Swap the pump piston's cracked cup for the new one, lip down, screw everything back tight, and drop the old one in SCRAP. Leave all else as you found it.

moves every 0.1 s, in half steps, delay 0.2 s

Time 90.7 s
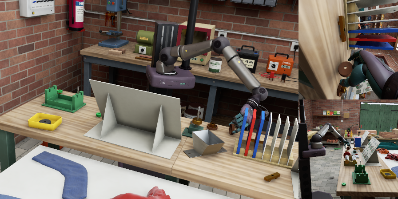C522 R623676617427568503496500400048t515504625i515589625m506544574r490540566l479539559e609588700

hold
hold
R497498501500500500500
hold
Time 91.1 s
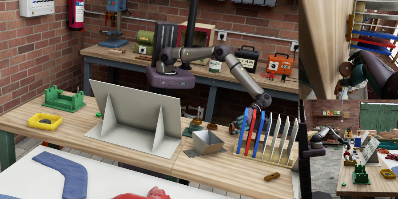C522 R623677618417556503496500400048t515504625i515589625m506544574r490540566l479539559e613599699

R497498501
Rt500510500i500488500
hold
Rt500510500i500489500
Rt500509500i500495500
Rt500500499
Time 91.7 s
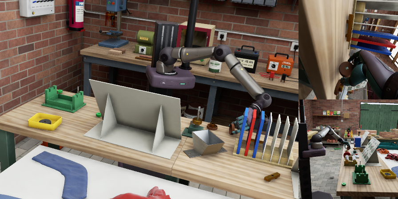C522 R623677617417556503496500400037t515511625i515581626m506544574r490540566l479539559e613599699

Rt501504499i501492499m500500498r500500498l500500498
Rt501508499i501487498m500500497r500500497
Ri501489498m500500497l501500497
R497486501t500513499i501488498m500500497r500500497
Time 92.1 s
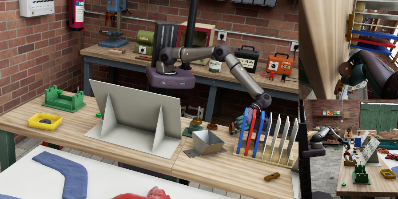C522 R623677617417556503496500400035t515512624i515578626m506544574r490540566l479539559e613599699

R497466501t500514499m500500497r500500497l501501498
R491448501497502495500i501489499m500500497l500500498
R479442500496504486500m500500497r500500497l500500498
R466446495491508474500
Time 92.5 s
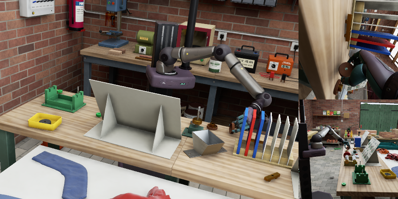C522 R623675617417556503496500400033t515512624i515576625m506544570r490540562l479540556e612598699

R454452494488512465500t501512499i501488498m500500497r500501497l500501498
R446458493486514458500
R444462493485514455500m500500497r500501498l500501498
R443464494485514455500
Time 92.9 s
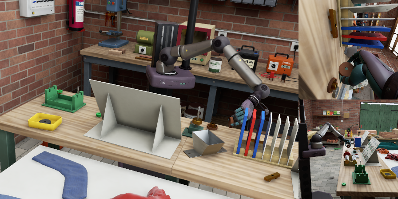C522 R619666617425566503492496400033t515513624i515577625m506544566r490540559l479540554e608586701

R442464492485514455500m500501498r499501498l500501498
R441464494485514455500e439424514
R441464494483514455500e438428516
R441464494483514455500
